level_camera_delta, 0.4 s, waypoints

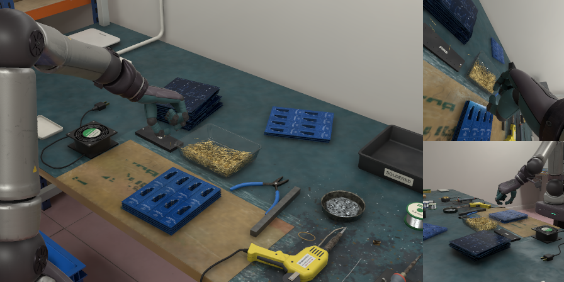R -90 717 1185, 31 91 -28, 75 -6 65, 4, tips 18 33 107, 18 61 108, 6 44 74, -10 40 66, -21 39 59. Base. Camera 821, 0 53 85, 100 1 0

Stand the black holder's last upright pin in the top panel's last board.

R486531585505502503499t500500500i500500500m500500500r500500500l500500500 B500500500
